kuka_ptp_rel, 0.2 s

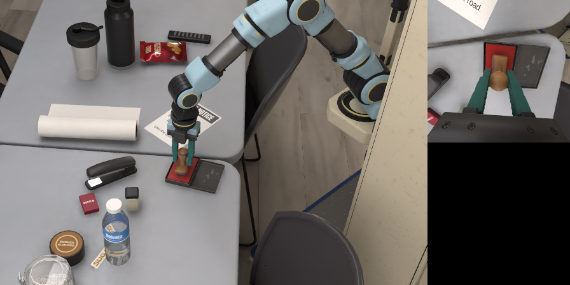R joints 23 36 2 97 -2 48 -53, 678 -332 52, 0 0 -100, -54 84 0, 31. Torso joints 523. Camera 1534 641 1371, -51 -51 -69, -74 67 5

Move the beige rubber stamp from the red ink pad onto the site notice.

PTP_REL {A1 0.19, A2 -1.36, A3 0.12, A4 -0.54, A5 0.01, A6 1.91, A7 -0.11}
GRIP(28.5)
